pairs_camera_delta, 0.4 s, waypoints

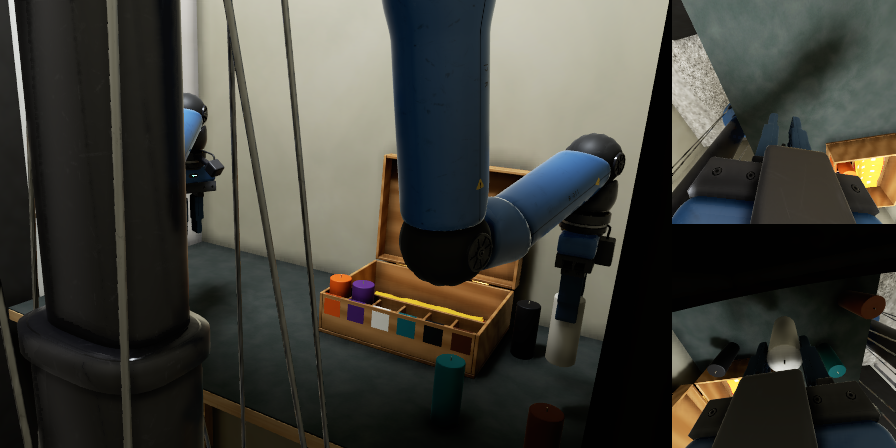R 351 125 858, -4 96 27, -49 22 -84, 43. L -291 6 1131, -4 96 27, 80 -13 59, 18. Base. Camera 527, 4 -96 -27

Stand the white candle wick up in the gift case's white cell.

R: position x=-111 y=-50 z=+92 rotation rx=-0.6 ry=+0.8 rz=+0.5 grip=-9 | L: position x=+0 y=+0 z=+0 | base forward=+0 left=+0 turn_left=+0.0
